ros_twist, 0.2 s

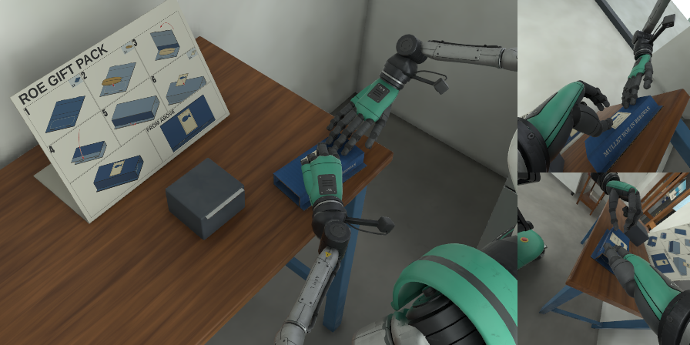R 566 -156 828, 0 14 -99, -12 98 13, 30, tips 55 104 74, 27 143 97, 5 154 102, -18 145 97, -40 123 85. L 521 11 893, 66 -40 -63, -54 33 -78, 22, tips 15 -28 124, 23 -65 125, 6 -65 125, -10 -40 66, -22 -39 60. Base. Camera -135 641 1953, 52 -37 -77, -58 -81 -1

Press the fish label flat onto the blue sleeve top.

right_twist: {linear: {x: 0.000, y: 0.000, z: 0.000}, angular: {x: 0.00, y: 0.00, z: 0.00}}
right_gripper: {position: 0.015}
right_thumb: {thumb_x: 0.000, thumb_y: 0.000, thumb_z: 0.000}
right_index: {index_x: 0.000, index_y: 0.000, index_z: 0.000}
right_middle: {middle_x: 0.000, middle_y: 0.000, middle_z: 0.000}
right_ring: {ring_x: 0.000, ring_y: 0.000, ring_z: 0.000}
right_little: {little_x: 0.000, little_y: 0.000, little_z: 0.000}
left_twist: {linear: {x: -0.003, y: 0.009, z: -0.007}, angular: {x: -0.04, y: -0.08, z: -0.64}}
left_gripper: {position: 0.022}
left_thumb: {thumb_x: 0.000, thumb_y: 0.000, thumb_z: 0.000}
left_index: {index_x: 0.000, index_y: 0.000, index_z: 0.000}
left_middle: {middle_x: 0.000, middle_y: 0.000, middle_z: 0.000}
left_ring: {ring_x: 0.000, ring_y: 0.000, ring_z: 0.000}
left_little: {little_x: 0.000, little_y: 0.000, little_z: 0.000}
cmd_vel: {linear: {x: 0.000, y: 0.000}, angular: {z: 0.00}}
